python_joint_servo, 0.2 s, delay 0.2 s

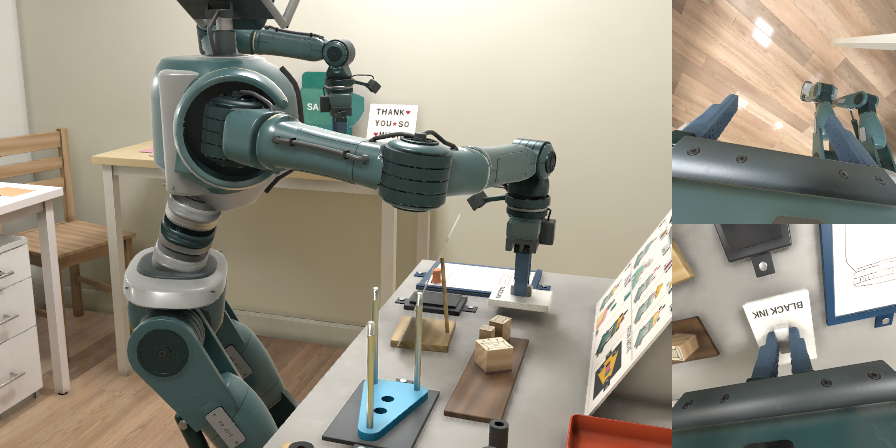R joints 83 44 -89 91 -95 86 -109, 504 -224 49, -1 0 -100, 42 91 0, 15. L joints 37 117 -31 132 112 -82 25, 263 403 184, 0 0 -100, 0 -100 0, 110. Torso joints 384. Base. Camera 102 -1405 473, 8 96 -25, 100 -8 0
right.servo_j([1.441, 0.766, -1.546, 1.580, -1.656, 1.508, -1.897])
right.gripper.move(0.015)
left.servo_j([0.647, 2.047, -0.546, 2.296, 1.952, -1.437, 0.428])
left.gripper.move(0.110)
torso.move(0.384)
base.move(0.000, 0.000, 0.000)

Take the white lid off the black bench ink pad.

right.servo_j([1.404, 0.748, -1.564, 1.538, -1.688, 1.460, -1.918])
right.gripper.move(0.000)
left.servo_j([0.646, 2.046, -0.546, 2.296, 1.952, -1.437, 0.429])
